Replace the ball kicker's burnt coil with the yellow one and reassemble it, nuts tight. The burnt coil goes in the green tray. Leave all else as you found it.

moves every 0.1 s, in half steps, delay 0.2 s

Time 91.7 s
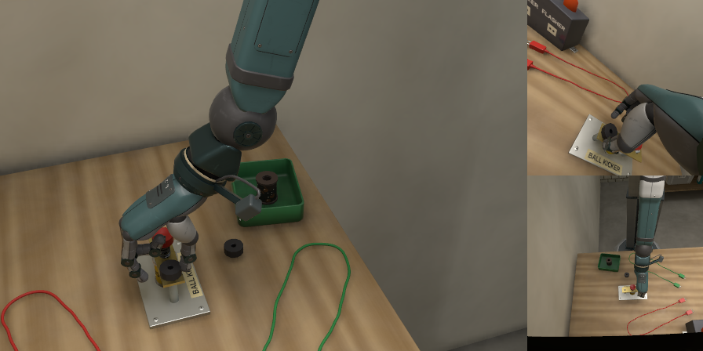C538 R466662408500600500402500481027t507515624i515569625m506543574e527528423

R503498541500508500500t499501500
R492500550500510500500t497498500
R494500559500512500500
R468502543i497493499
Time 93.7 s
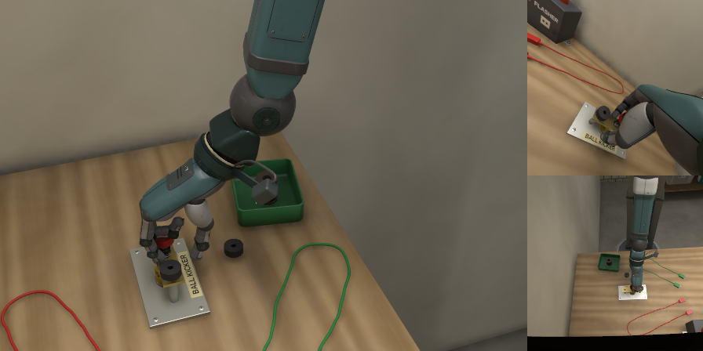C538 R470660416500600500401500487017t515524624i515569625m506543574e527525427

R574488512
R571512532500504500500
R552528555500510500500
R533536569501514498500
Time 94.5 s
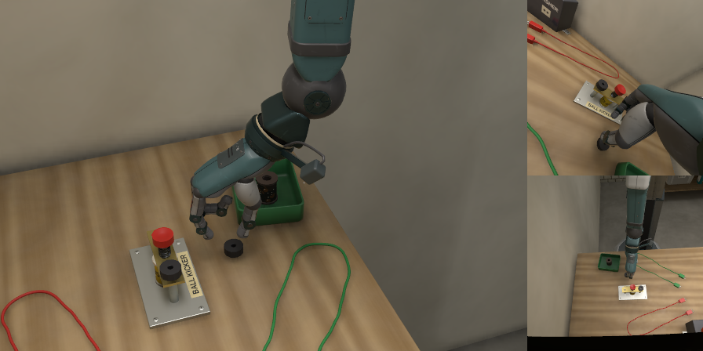C538 R486661429500600500400500495017t515524624i515569625m506543574e527521435

R501504513
hold
hold
R501520496t500496500i500504500
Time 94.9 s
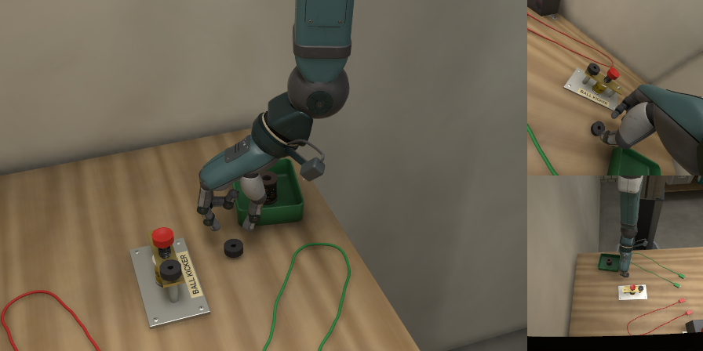C538 R488665436500600500400500501017t515524624i515569625m506543574e526524439

R501540491500498500500
R502546494i500504500
R499540497
R500524500
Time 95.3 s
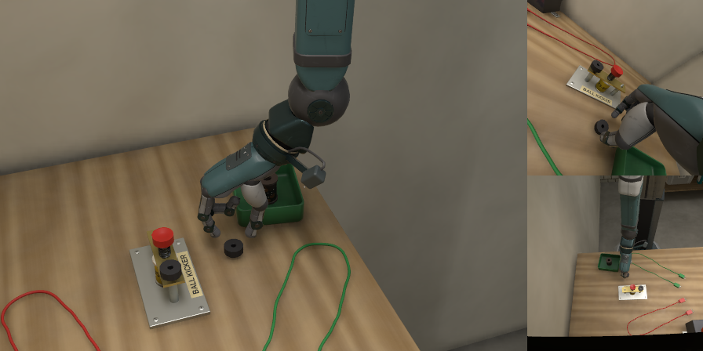C538 R488669435500600500400500500021t515521624i515572625m506543574e526528439

hold
hold
hold
hold
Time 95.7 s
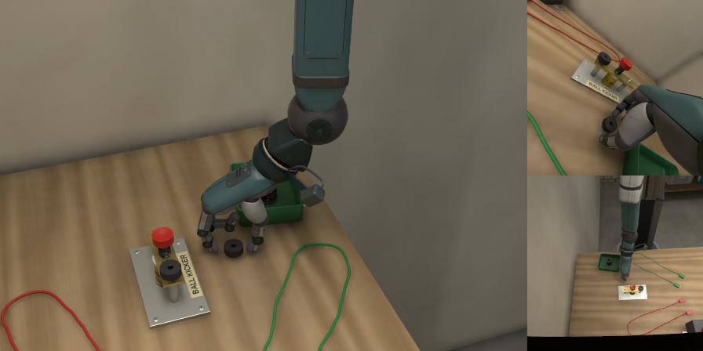C538 R488674435500600500400500500023t515520624i515574625m506543574e525534438

hold
R501500498
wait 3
Rt500506500i500496500
hold
Rt500506500i500496500
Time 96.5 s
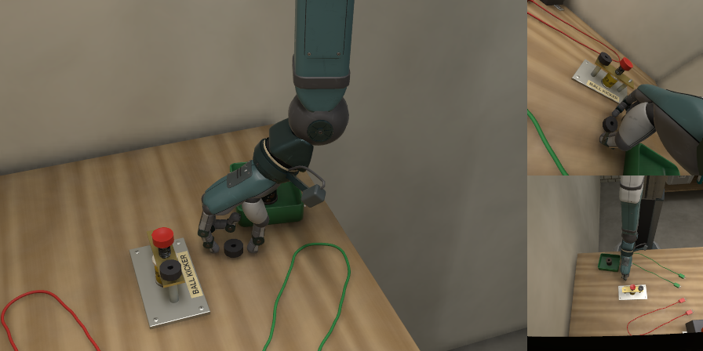C538 R488674434500600500400500500022t515521624i515573625m506543574e525534438

Rt500505500i500496500
Rt500504500i500496500
Rt500504500i500496500
Rt500500499i500498500
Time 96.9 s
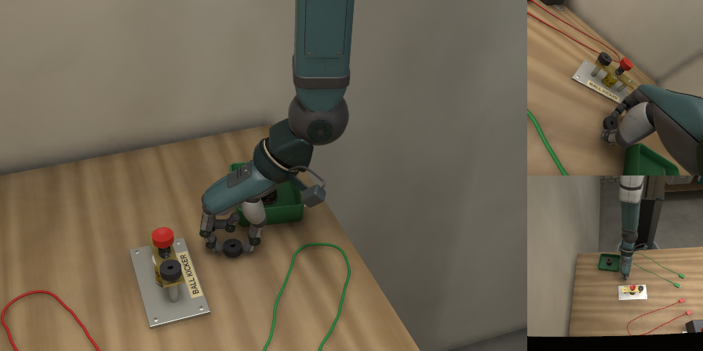C538 R488674434500600500400500500014t515527625i515569625m506543574e525534438

Rt500503499i500497499m500500499
Rt501506498i501494498m500500497
hold
R500488500m500500497
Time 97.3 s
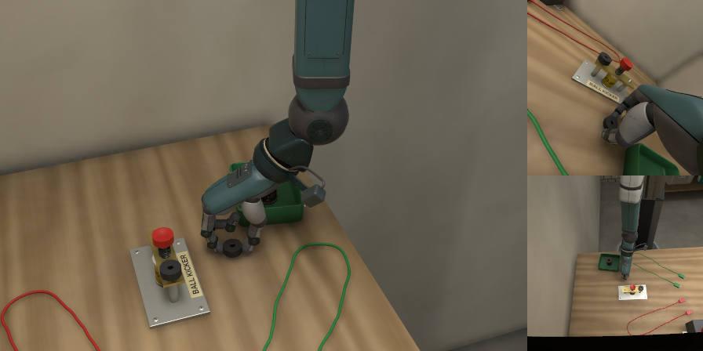C538 R488674434500600500400500500012t515528624i515567625m506543574e525534438

R500468500t500506499m500500497
R490446500m500500497
R474432499m500500497
R451430498
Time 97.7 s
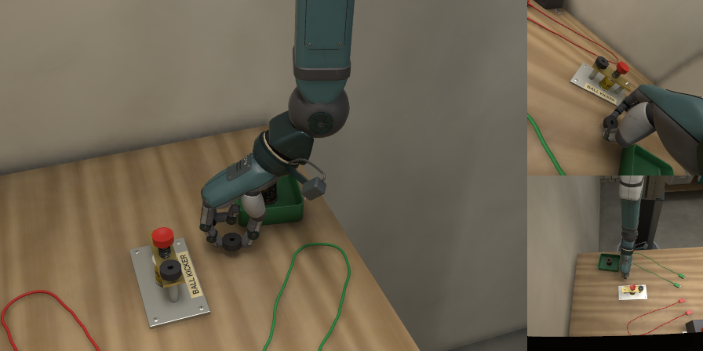C538 R488670434500600500400500500011t516529624i516567625m507543570e526531438

R427438493500498500500m500500497
R414456487
R414478480500496500500
R430498478500496500500m500501498
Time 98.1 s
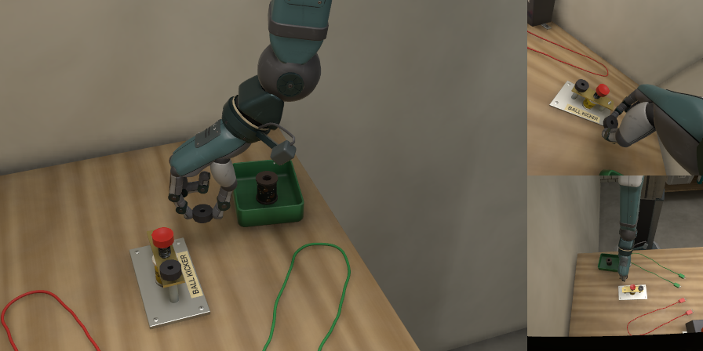C538 R476656434500600500400500499011t515529624i516567625m507543566e528519438

R455512484
R477516491
hold
R498502499
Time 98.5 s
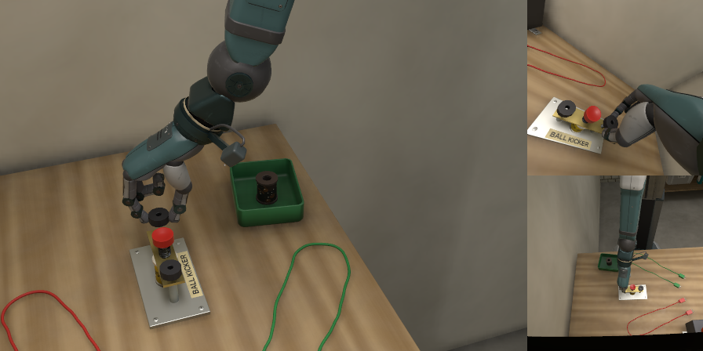C538 R463657430501600500400501497012t515529624i516567625m507544564e527523436

hold
hold
R502502501
R503506499
R503510499
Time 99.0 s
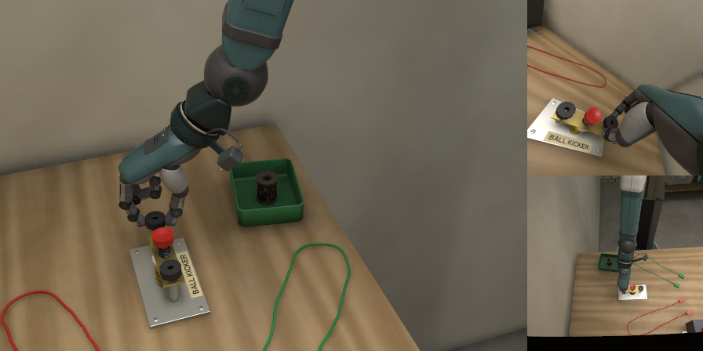C538 R463657430500600500400500497012t515529624i516567625m507544564e527524436

R503512499
R502514501
R500514500
hold
